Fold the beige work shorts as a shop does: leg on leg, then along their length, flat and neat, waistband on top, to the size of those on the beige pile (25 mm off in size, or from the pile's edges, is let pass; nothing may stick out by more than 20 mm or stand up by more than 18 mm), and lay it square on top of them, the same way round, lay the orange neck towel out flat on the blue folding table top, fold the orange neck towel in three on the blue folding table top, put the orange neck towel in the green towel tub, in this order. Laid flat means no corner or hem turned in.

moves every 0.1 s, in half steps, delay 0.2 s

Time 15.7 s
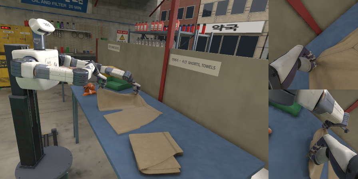C518 R432600586497600505582500557000t515532623i521546624m504546625r488547621l473549609e418557487 L514622617504600508414508450000t516461624i521447625m504447625r488452621l472451609e412567628

R524464463507500505500 L507482486507500499500
R524470463507500505500 L505484488506500501500
R522472467505502503500m501490494 L504484489506498501500
R520476468504500505500 L505486491506498501500
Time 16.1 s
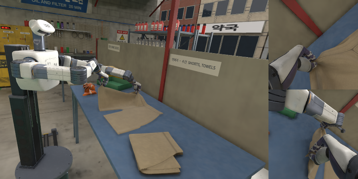C518 R436592579493599510582500557000t515532623i521546624m504546625r488547621l473549609e419552478 L515618615505599514413511451000t516461624i521447625m504447625r488452621l472451609e413567626

R517476470504500505500 L507488489506500498500
R518480472 L505490491504500499500
R515484477504500502500 L504490492504500499500
R509490485 L502494496503500500500
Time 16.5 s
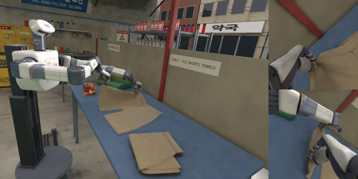C518 R440588573491599513582501557000t515532623i521546624m505546625r488547621l473549609e418551470 L516615613505598518414513451000t516461624i521447625m504447625r488452621l472451609e415565623

hold
hold
hold
hold
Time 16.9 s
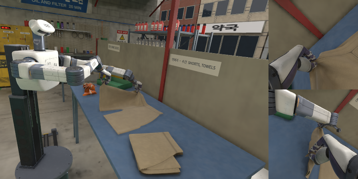C518 R442586570490598514582500557000t515532623i521546624m505546625r488547621l473549609e418550467 L517614612505598519414514451000t516461624i521447625m504447625r488452621l472451609e415564622

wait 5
R500498500
hold
B502498500
B506490500
B512480500
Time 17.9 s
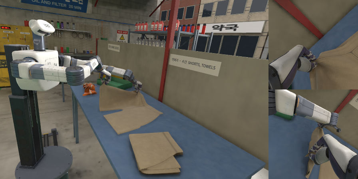C518 R442586571490598514582500557000t515532623i521546624m505546625r488547621l473549609e418550467 L517614612505598519414514451000t516461624i521447625m504447625r488452621l472451609e415564622

B519469501
B524460501
B528453500
B531449500
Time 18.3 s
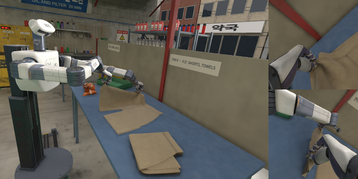C518 R446586564490599514582500557000t515532623i521546624m505546625r488547621l473549609e422550459 L521614605505598519414514451000t516461624i521447625m504447625r488452621l472451609e420564614

B533446501
B533445501
B533446501
B531450501
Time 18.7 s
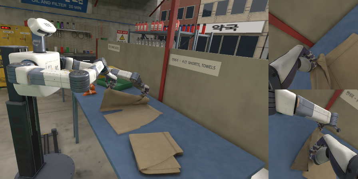C518 R459586541490598514582500557000t515532623i521546624m505546625r488547621l473549609e435550438 L533614583505598519414514451000t516461624i521447625m504447625r488452621l472451609e432564592

L500500500 B526456500
B521463500
B516473501
B511483501
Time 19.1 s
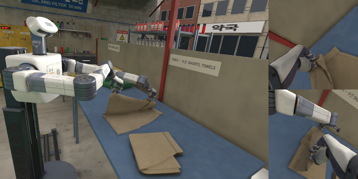C518 R472586519490598515582500557000t515532623i521546624m505546625r488547621l473549609e448550415 L546615560504598519414514451000t516461624i521447625m504447625r488452621l472451609e445564570

hold
hold
hold
hold
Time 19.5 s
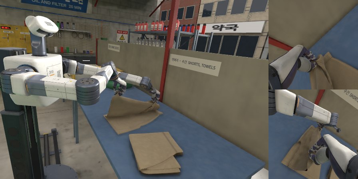C518 R477586510490598515582500557000t515532623i521546624m505546625r488547621l473549609e453550407 L551615552504598519414514451000t516461624i521447625m504447625r488452621l472451609e449564562

hold
hold
hold
hold
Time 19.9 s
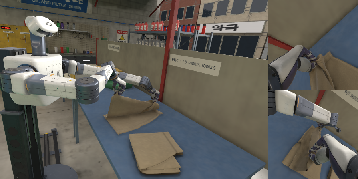C518 R476586511490598514582500557000t515532623i521546624m505546625r488547621l473549609e453550407 L550614553505598519414514451000t516461624i521447625m504447625r488452621l472451609e449564562

hold
R500500500
hold
hold
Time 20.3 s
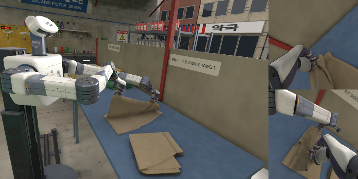C518 R476586511490598514582500557000t515532623i521546624m505546625r488547621l473549609e453550407 L550614553505598519414514451000t516461624i521447625m504447625r488452621l472451609e449564562

R497496503504502502500 L498496504504502502500
R495492504509502505500 L494494508508504504500
R495490507512502508500 L492490512511506504500
R495490507512504508500 L492490512512506505500
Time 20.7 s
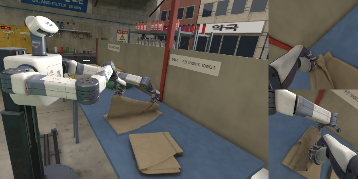C518 R476586511490598515582500557000t515532623i521546624m505546625r488547621l473549609e453550407 L551614553504598520414514451000t516461624i521447625m504447625r488452621l472451609e449564562

R495490509515504509500 L491490515514508507500
R494488508515504509500 L491490515515508509500
R492488509516504510500 L490488516515508509500
R492488512519504510500 L489486515518510509500
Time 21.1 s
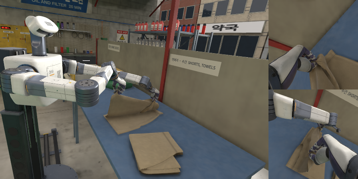C518 R475584513485596524583499555000t515532623i521546624m505546625r488547621l473549609e452553406 L549612556502596528411514456000t516461624i521447625m504447625r488452621l472451609e449563564

R492488512520504512500 L487488519518510509500
R492488512520506512500 L488488517519510510500
R490488513521506513500 L488488520519510510500
R490488513521506513500 L487488521520510509500
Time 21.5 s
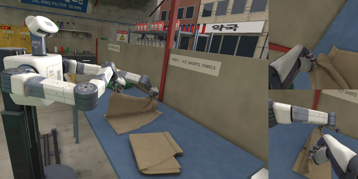C518 R473582515480592535585499553000t515532623i521546624m505546625r488547621l473549609e452556404 L547610559499593537408514463000t516461624i521447625m504447625r488452621l472451609e448561566

R490488513521506513500 L485488523522512511500
R490488516523506512500 L485488520522512511500
R490490516524506514500 L487486521522512511500
R490488516524506514500 L487488521522512511500e496478514
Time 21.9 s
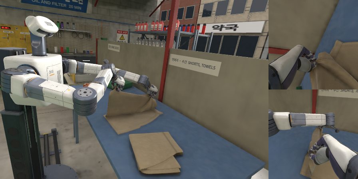C518 R471578519473582550587499549000t515532623i521546624m505546625r488547621l473549609e451561403 L544607564495586552405512472000t516461624i521447625m504447625r488452621l472451609e447559568

R488490517525506515500 L487490521522512511500e497474513
R486490517524506514500 L487490521523512509500e496476514
R487492516526506512500 L484490521524514507500e492478519
R488492517524504511500 L484490521524514504500r500501500e489476522
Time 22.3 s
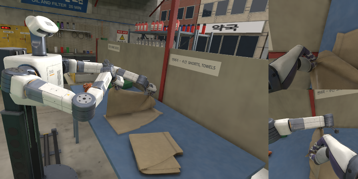C518 R469576523468570564589499545000t515532623i521546624m505546625r488547621l473549609e450568402 L541605569494576564402508482000t516461624i521447625m504447625r488452621l472451609e446556571

R488492517524504511500 L485490520524514504500e490474519
R486494517524506511500 L485494520524514504500e493478516
R488494517524506511500 L488492520522514505500e490478516
R490494516524506511500 L488494520521512503500e490474513
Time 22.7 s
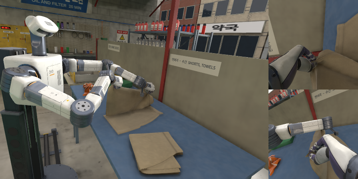C518 R466574527465555576591499542000t515532623i521546624m505546625r488547621l473549609e448576402 L538602574499564576401507492000t516461624i521447625m504447625r487453621l472451609e444551575

R490496516523506509500 L487494519521512503500e493476511
R489496515520504509500 L488494517521512503500e492482512
R487496516519504508500 L488494517518512503500e491490515
R489498515519504508500 L487498516515510503500e491496515
